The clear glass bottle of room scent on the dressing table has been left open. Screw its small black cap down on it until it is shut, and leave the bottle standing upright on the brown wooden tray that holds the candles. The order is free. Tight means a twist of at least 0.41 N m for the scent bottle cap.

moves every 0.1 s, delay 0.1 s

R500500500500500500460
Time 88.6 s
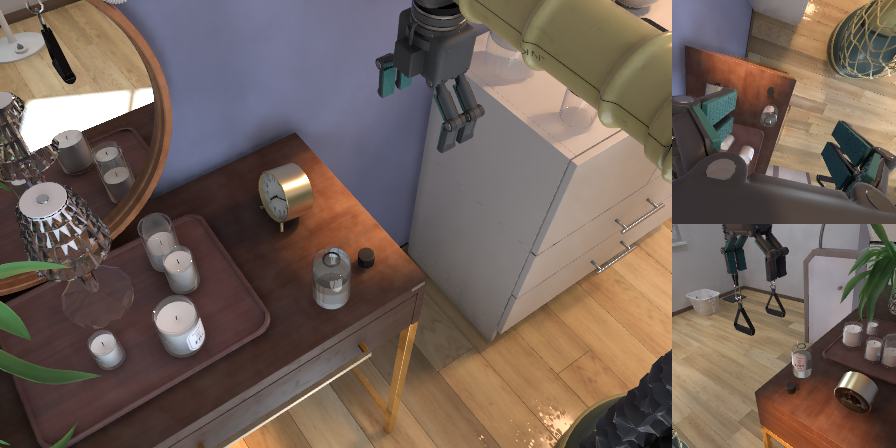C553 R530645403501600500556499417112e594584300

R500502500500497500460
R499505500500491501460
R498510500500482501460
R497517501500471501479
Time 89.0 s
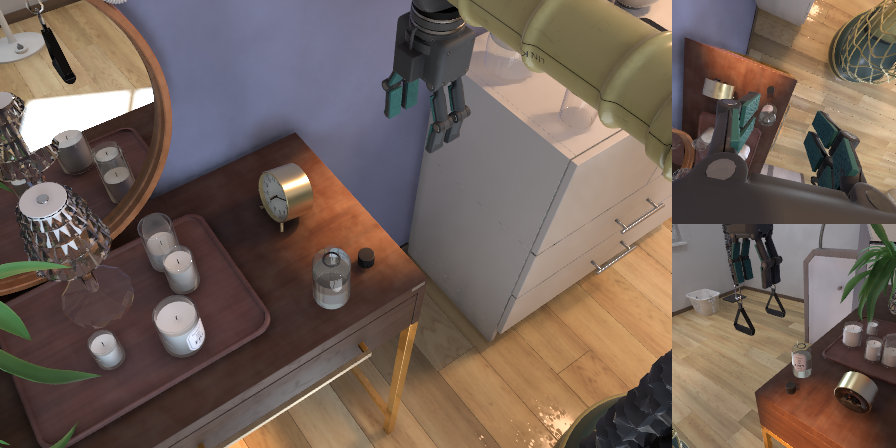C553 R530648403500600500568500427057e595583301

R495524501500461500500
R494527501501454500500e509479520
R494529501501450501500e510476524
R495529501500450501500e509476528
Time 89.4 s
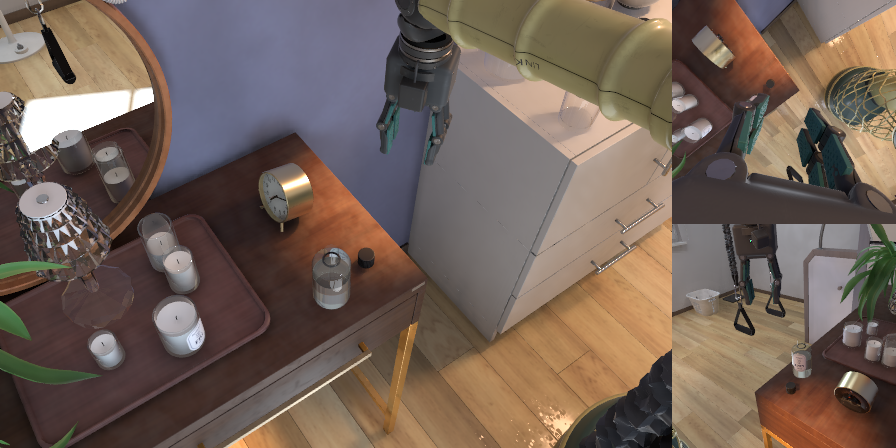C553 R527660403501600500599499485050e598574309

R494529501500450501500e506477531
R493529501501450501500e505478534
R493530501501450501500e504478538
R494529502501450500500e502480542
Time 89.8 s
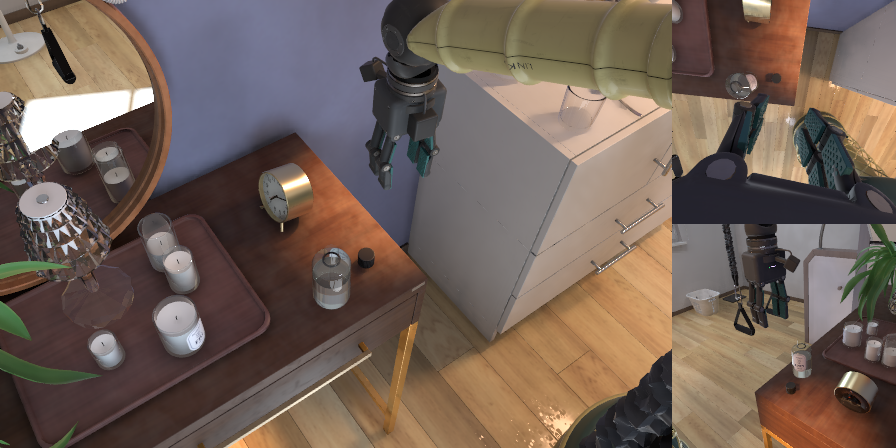C553 R524673404500600500582500557050e600564324

R494529502501449500500e501481546
R494530501500450501500e499483549
R494530501500450501500e497485552
R494529501500450500500e495489555
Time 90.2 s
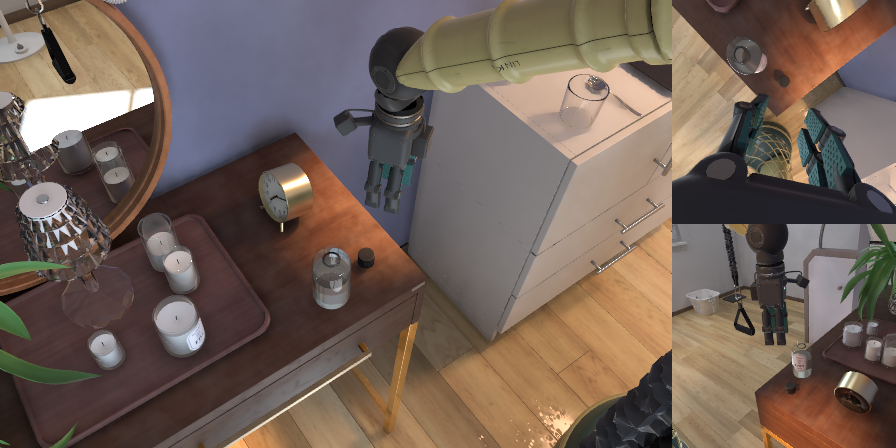C553 R522687404500600500519500598050e599557346

R494528501500452500500e494493554
R494527501500454501500e493496550
R494526501500456501500e488502536
R494525501500457501500e485506527
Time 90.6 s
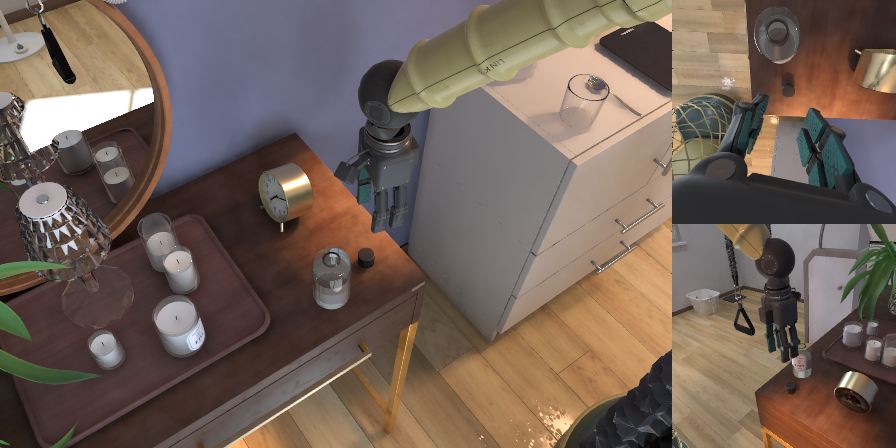C553 R519699405500600500450500587050e595556366

R495526500501457500500e483508519
R495527501501457500500e481510514
R495529501500459501500e479513511
R497527501500469501500e481512509
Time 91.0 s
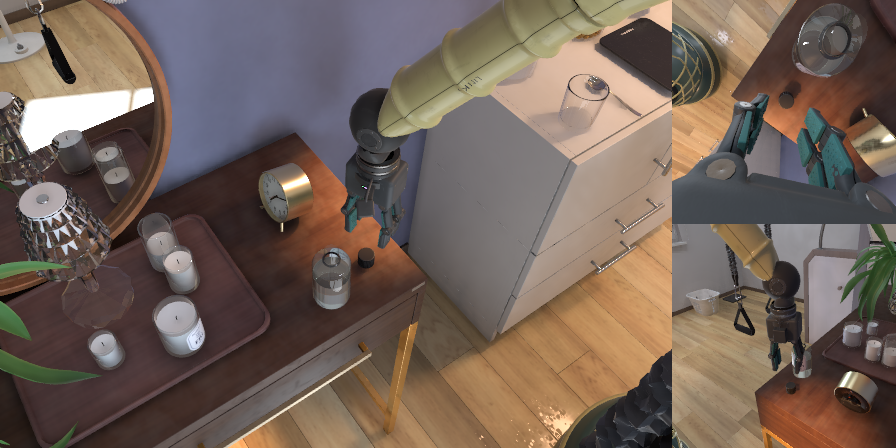C553 R516711405500600500408500539050e587561373

R499523500500479500500e484510507
R500515499500489500500e489508502
R500509499e492506496
R500504500e495503493
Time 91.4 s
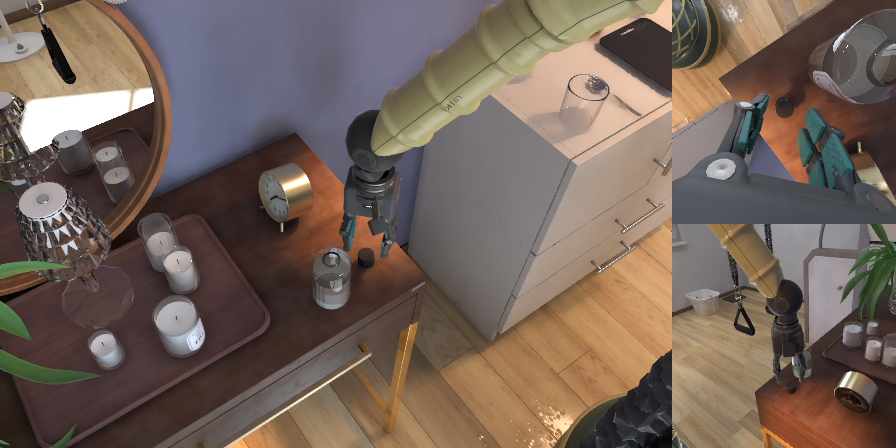C553 R516719406500600500402500520050e581564374

R500501500e497502493
Re499501495
hold
hold
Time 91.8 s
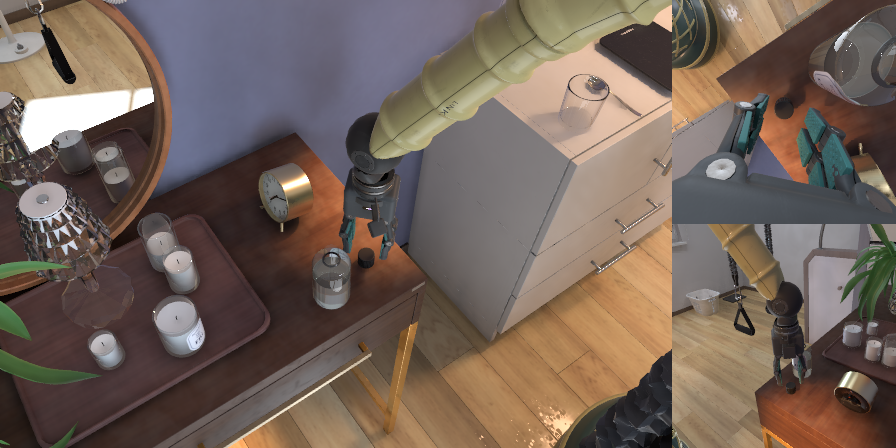C553 R516720406500600500402500520050e581565372

R501505499
R501512499e491507494
R501520499e483513487
R500525498e480517486
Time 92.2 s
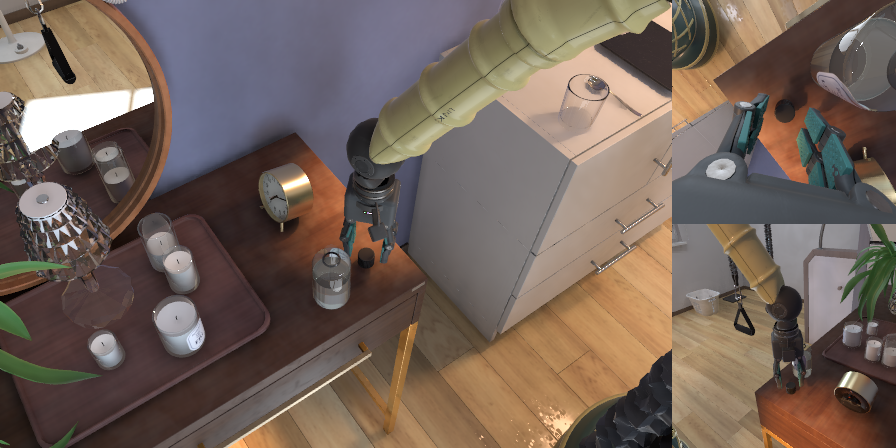C553 R516725405500600500402500520050e576568369

R500521499e483515490
R501514500e489510494
R501506500
hold
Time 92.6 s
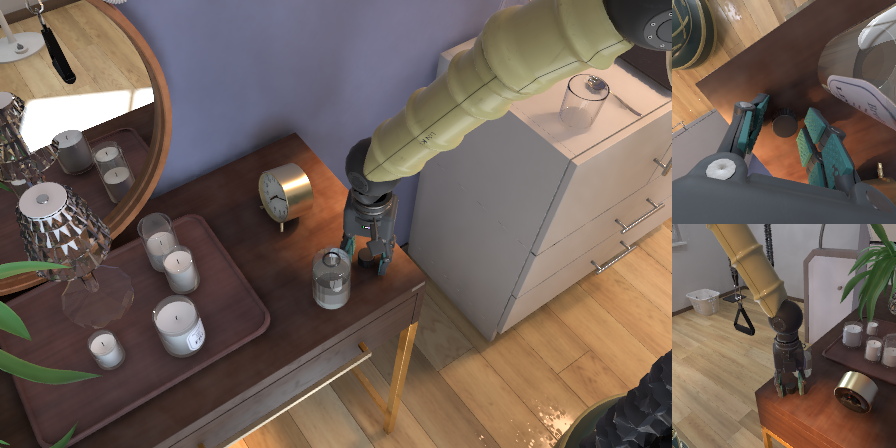C553 R516732405500600500402500520050e571573366

hold
R500499500500499500460
R500499499500499500460
R500499499500500500460
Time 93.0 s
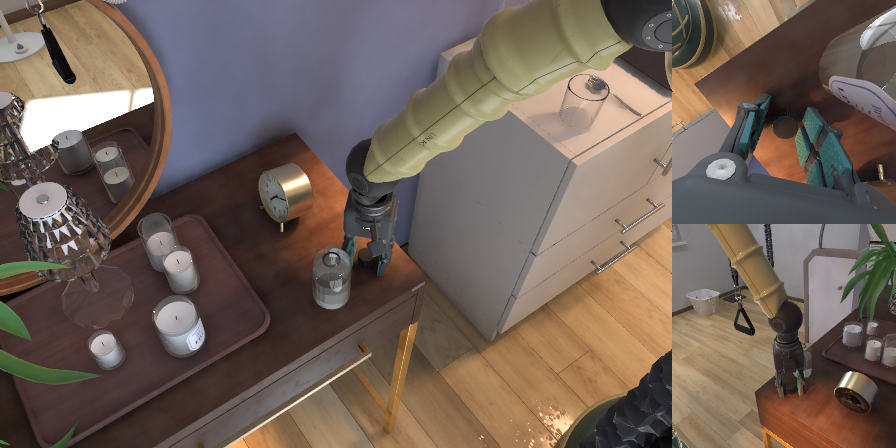C553 R516732405500600500402500520026e571573366

R501499500500500500473
hold
hold
hold
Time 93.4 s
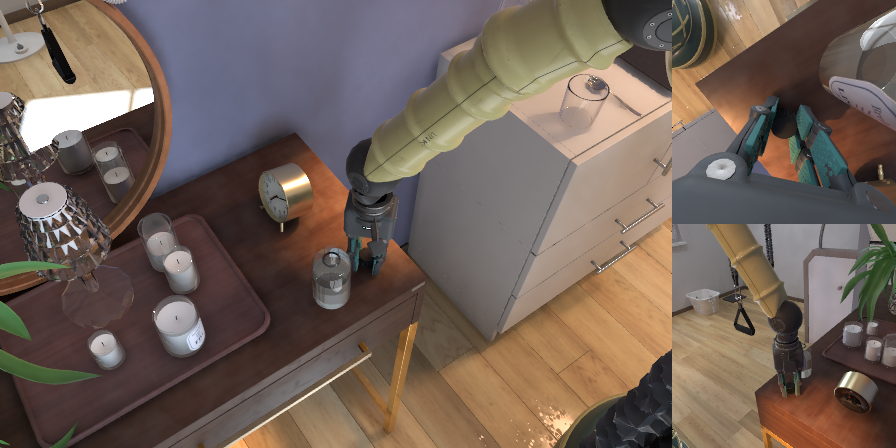C553 R516732405500600500402500520026e571573366

hold
hold
R500493499e502499489
R500485499e505498476
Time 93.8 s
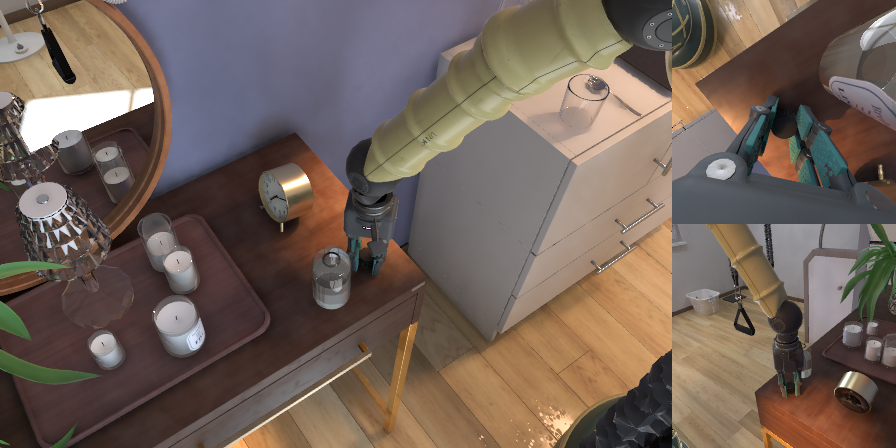C553 R516731405500600500402500520026e571573365

R501472499e512496465
R501460500e518494457
R498449497500496500500e524490459
R495444493501491500500e528487468
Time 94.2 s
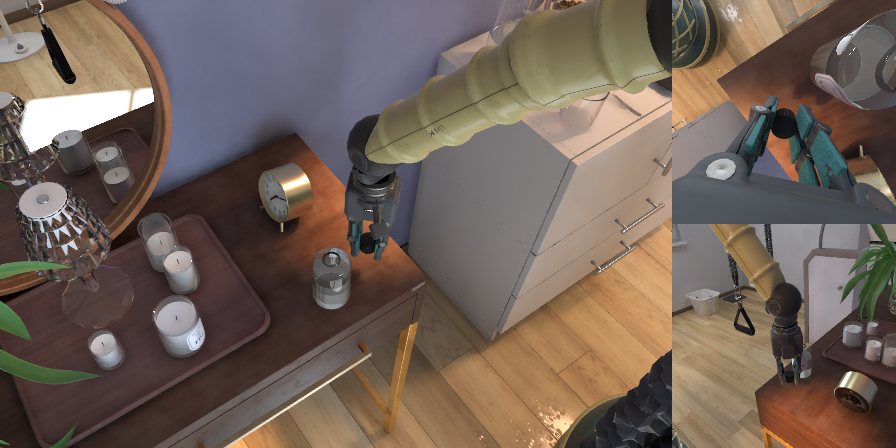C553 R516714405500600500402500517026e579569349

R490450488501483500500e524491471
R485459482500474499500e518493482
R480474477500468499500
R478488476500465500500
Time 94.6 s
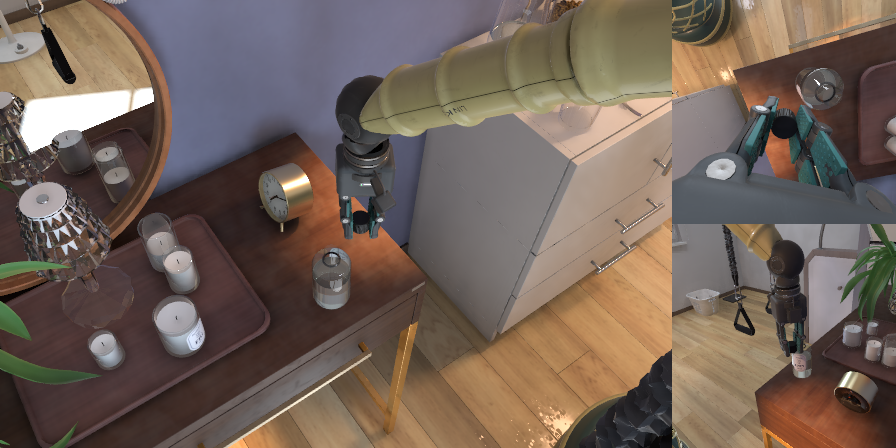C553 R509696397500600500402500482026e588565341

R480497477500466500500
R482501480500471500500
R487503485500479501500
R493502491500487501500
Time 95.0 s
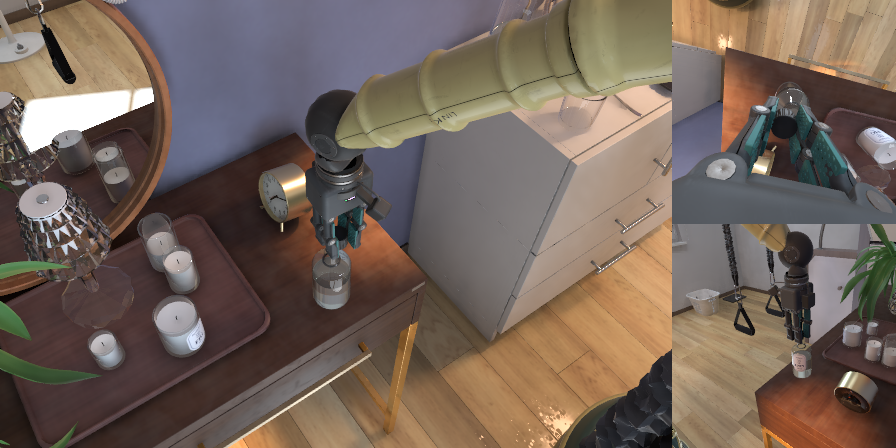C553 R502696389500600500419500442026e587564346

R498502496500494500500
hold
R500501500
hold
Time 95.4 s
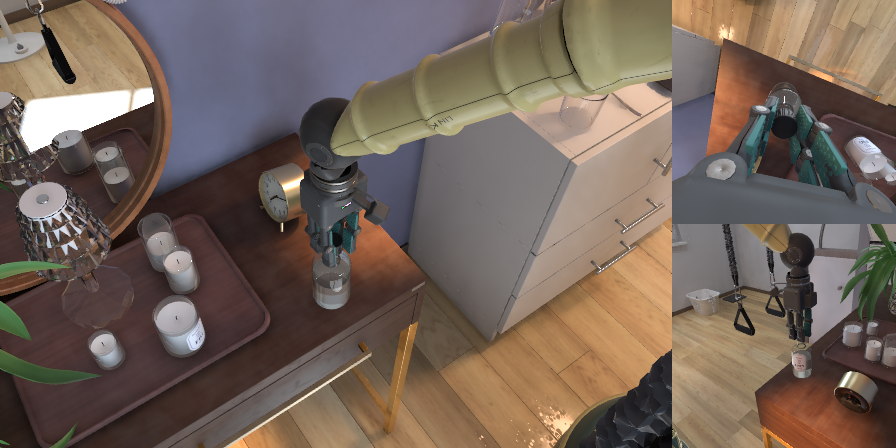C553 R501697388500600500422500438026e587564347

R500500500
hold
hold
hold
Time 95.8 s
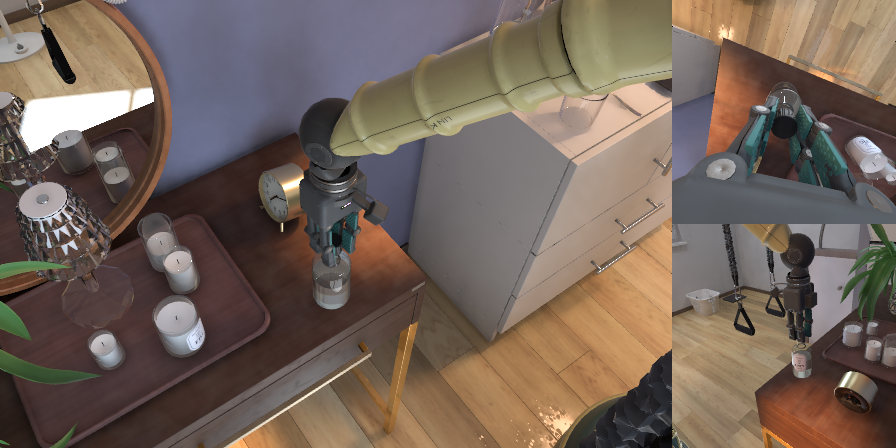C553 R501697388500600500422500438026e587564347

hold
hold
R500500500
R499501500
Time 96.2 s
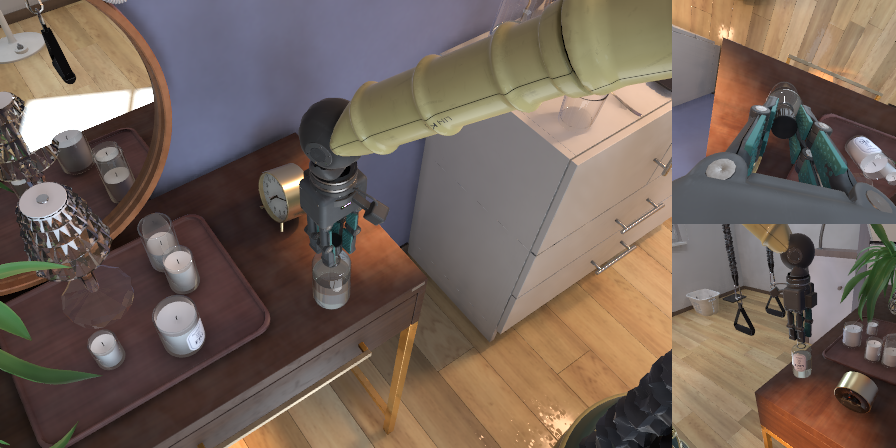C553 R501697388500600500422500438026e587564347

R500503500
R500504500
R500504500
R500504500
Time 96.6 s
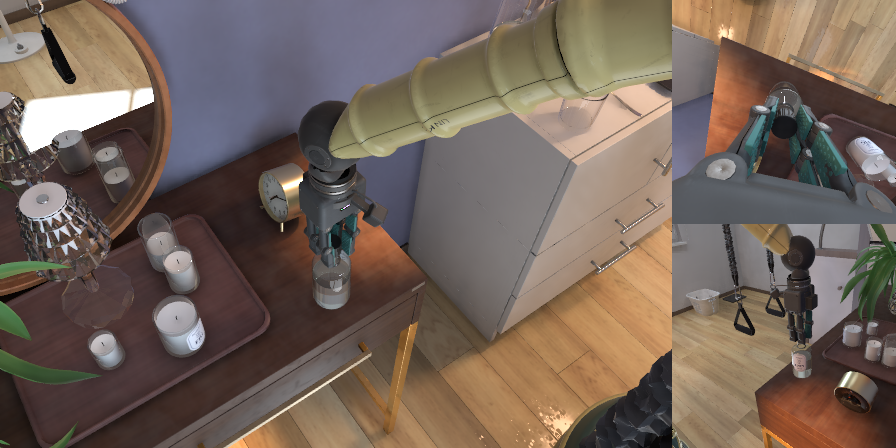C553 R500699388500600500422500438026e586565348

R501503499
R501501499
hold
hold
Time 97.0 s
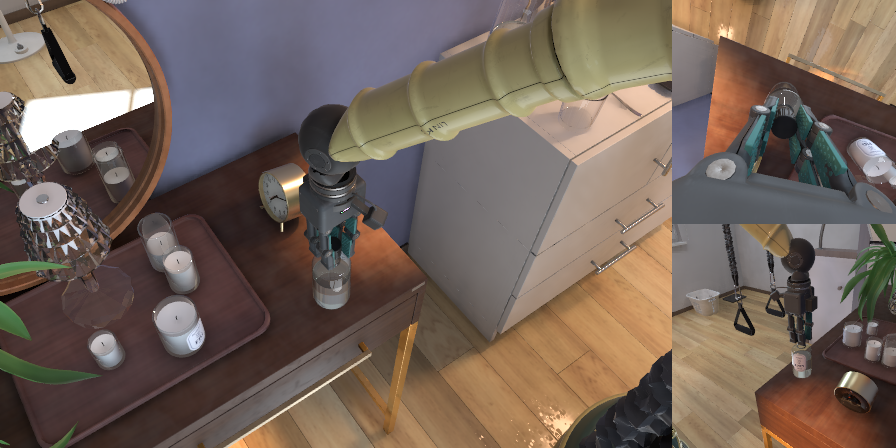C553 R501700388500600500422500438026e585565348

hold
R500504500
R500509500
R500510500500505500500
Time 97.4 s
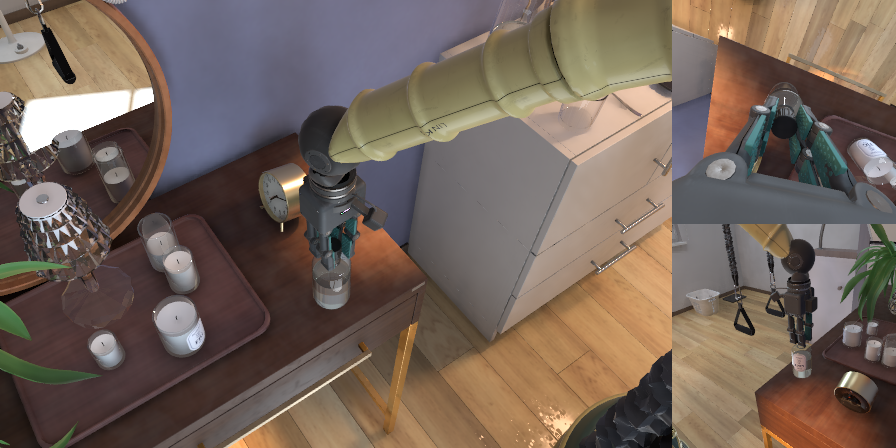C553 R501702388500600500422501438026e584566348

R500507500500511501500
R501503499500523501500
R500504499500535500500
R500504500500544500500
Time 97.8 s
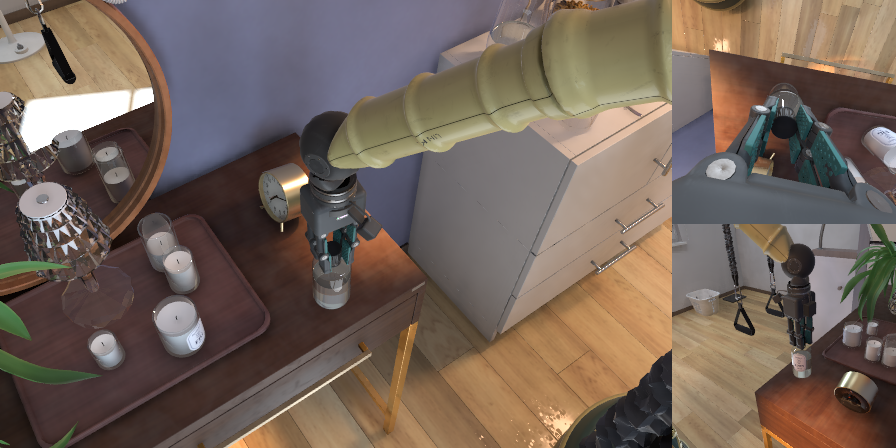C553 R501703388500600500406500467026e582570340

R500505500500549500500
R500505500500552500500
R500505499500552500500
R500505499500552500500
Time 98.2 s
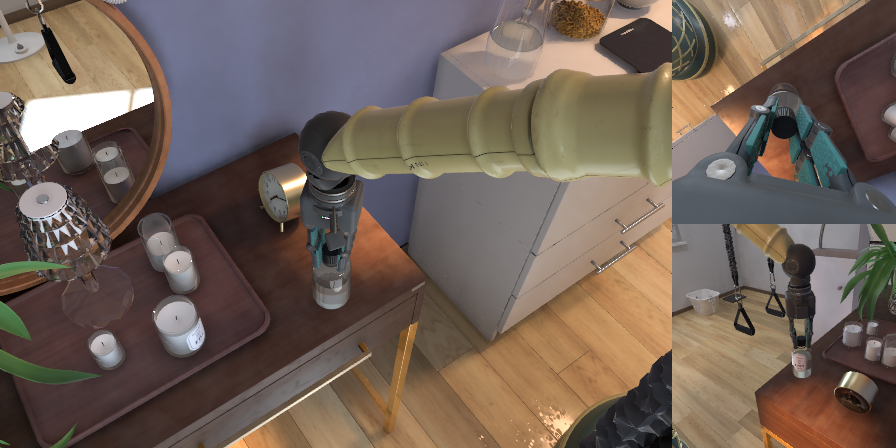C553 R501703388500600500409500541026e579580323

R500506500500552500500e492527469
R500506500499553500500
R500506500499553500500
R500506499500553500500
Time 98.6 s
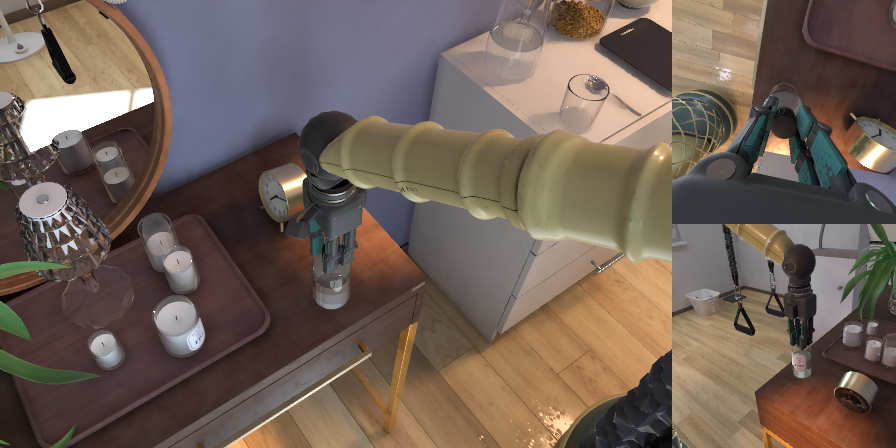C553 R501703389500600500465500594026e576591311

R501507499500552500500
R501507499499552500500
R500507500499552500500
R500508499499553500500
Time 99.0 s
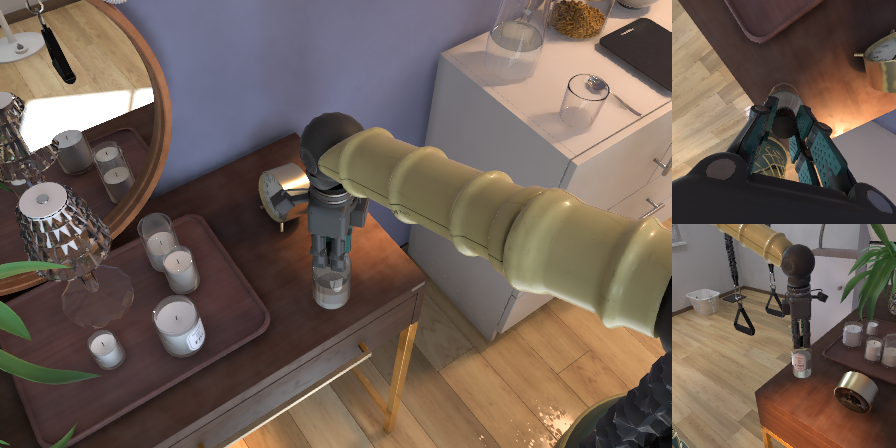C553 R501703389500600500542500591026e573603301

R501508499499553500500
R501508499499552500500
R501509499499552500500
R501509499499553500500
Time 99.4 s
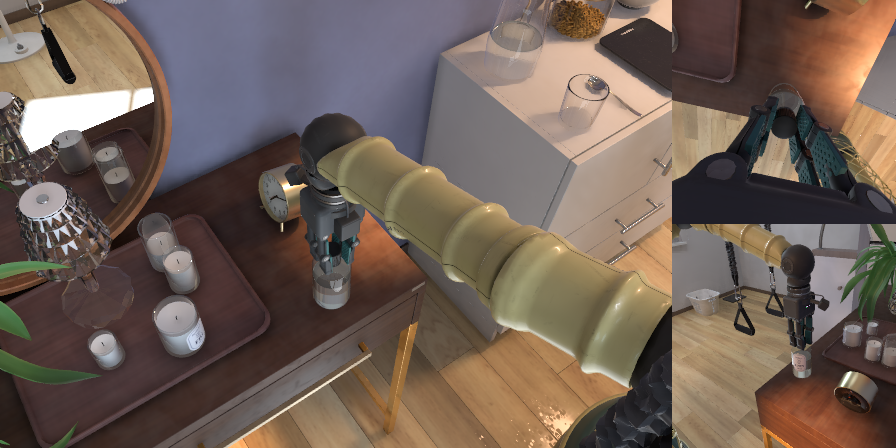C553 R501703389500600501594500534026e571613295

R501509499499553500500
R500509499498553500500
R500510499498552500500
R500510499499553500500
